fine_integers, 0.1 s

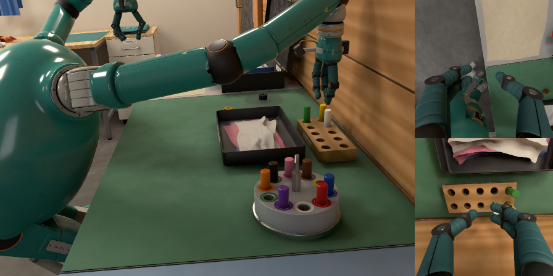R 587 -529 129, -1 2 -100, 53 85 2, 22, tips 0 -20 146, 12 19 146, -12 19 146. L 426 245 232, 1 0 -100, 71 -71 0, 42, tips 0 30 146, 12 -29 147, -12 -29 146. Base. Camera -164 -1115 433, 51 76 -40, 81 -58 -7
58689,-52950,12876,-8683,-30078,-297,2195,0,-1985,14567,1151,1925,14628,-1152,1915,14636,42614,24463,23234,-29004,-12039,-154,4189,0,3001,14553,1151,-2898,14670,-1152,-2898,14646,0,0,0

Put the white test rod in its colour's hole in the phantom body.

61274,-51953,11859,-8833,-30078,-217,2218,0,-1992,14564,1151,1913,14633,-1152,1926,14631,42610,24462,23240,-29011,-12043,-148,4200,0,3016,14552,1151,-2932,14666,-1151,-2902,14642,2,6,-1
